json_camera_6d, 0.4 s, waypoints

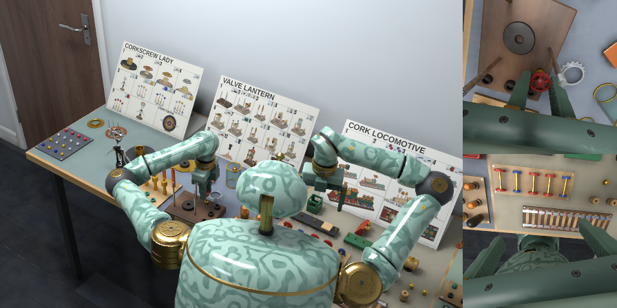R 249 139 1569, -2 80 60, 96 17 -20, 110. L -87 131 1851, -2 79 61, 40 -55 73, 28. Base. Camera 1299, 2 -80 -60
{"right": {"position": [0.249, 0.139, 1.569], "rotation": [0.262, -0.578, 0.773, 0.965, 0.175, -0.197], "gripper": 0.110}, "left": {"position": [-0.087, 0.131, 1.851], "rotation": [-0.915, -0.261, 0.308, 0.403, -0.550, 0.731], "gripper": 0.028}, "base": [0.000, 0.000, 0.000]}

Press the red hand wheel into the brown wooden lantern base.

{"right": {"position": [0.249, 0.139, 1.569], "rotation": [0.262, -0.579, 0.772, 0.965, 0.175, -0.197], "gripper": 0.110}, "left": {"position": [-0.085, 0.145, 1.862], "rotation": [-0.915, -0.261, 0.308, 0.403, -0.549, 0.732], "gripper": 0.000}, "base": [0.000, 0.000, 0.000]}
